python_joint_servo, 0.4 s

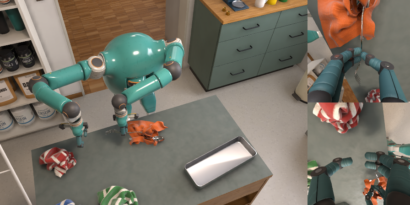R joints 98 97 -55 104 105 -100 -132, 465 -385 977, -1 1 -100, -97 24 1, 26, tips 0 -22 130, 12 21 131, -12 21 130. L joints 140 13 -92 67 -62 81 64, 445 -177 931, -1 0 -100, 96 -26 -1, 0, tips 0 12 145, 12 -1 146, -12 0 145. Torso joints 386. Base. Camera 1274 -280 2101, -62 20 -76, 32 95 -1
right.servo_j([1.705, 1.689, -0.964, 1.812, 1.836, -1.739, -2.297])
right.gripper.move(0.026)
right.move_thumb(0.000, -0.022, 0.130)
right.move_index(0.012, 0.021, 0.131)
right.move_middle(-0.012, 0.021, 0.130)
left.servo_j([2.440, 0.222, -1.609, 1.163, -1.090, 1.411, 1.117])
left.gripper.move(0.000)
left.move_thumb(0.000, 0.012, 0.145)
left.move_index(0.012, -0.001, 0.146)
left.move_middle(-0.012, 0.000, 0.145)
torso.move(0.386)
base.move(0.000, 0.000, 0.000)

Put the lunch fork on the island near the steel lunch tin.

right.servo_j([1.698, 1.702, -0.962, 1.794, 1.835, -1.741, -2.327])
right.move_middle(-0.012, 0.021, 0.131)
left.servo_j([2.442, 0.181, -1.605, 1.108, -1.088, 1.421, 1.106])
left.move_thumb(0.000, -0.018, 0.125)
left.move_index(0.012, 0.024, 0.130)
left.move_middle(-0.012, 0.023, 0.130)
